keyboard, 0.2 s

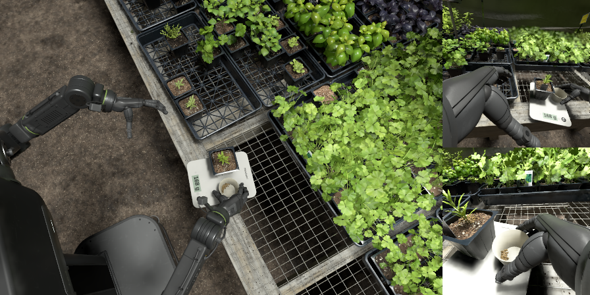R 25 955 225, -16 72 68, 97 0 22, 81, tips 13 -8 104, 18 87 105, 3 87 106, -10 87 103, -24 85 87. L -214 788 379, 47 67 -57, -78 0 -63, 81, tips 13 24 95, 18 -103 96, 3 -103 97, -10 -103 94, -24 -98 77. Camera 1007, 0 93 36, 100 0 0

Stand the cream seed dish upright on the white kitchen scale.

R> r3 s1
